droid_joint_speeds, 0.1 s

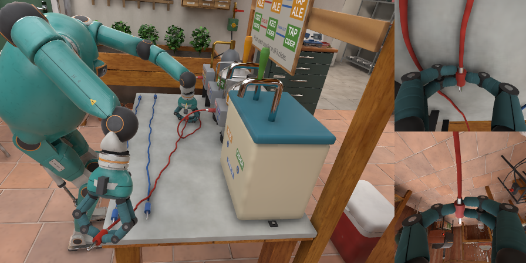R joints 54 125 -82 83 98 -53 6, 210 -815 895, -20 -46 -87, 92 -40 0, 11, tips 0 -15 129, 12 13 130, -12 12 131. L joints 106 5 -83 46 76 -88 44, 551 -76 762, 10 23 -97, -93 36 -1, 12, tips 0 16 128, 12 -14 129, -12 -12 130. Torso joints 412. Base. Camera 277 -1194 1359, 25 83 -49, 97 -24 8

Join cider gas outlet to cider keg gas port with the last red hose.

[0.02, 0.01, 0.19, 0.16, -0.17, -0.11, 0.07, 1.00, 0.000, 0.000, 0.000, 0.000, 0.000, 0.000, 0.000, 0.000, 0.000, 0.06, 0.06, 0.05, 0.08, 0.02, -0.08, 0.01, 1.00, 0.000, 0.017, 0.031, 0.000, -0.009, 0.017, 0.000, -0.007, 0.015, 0.000, 0.000, 0.000, 0.00]
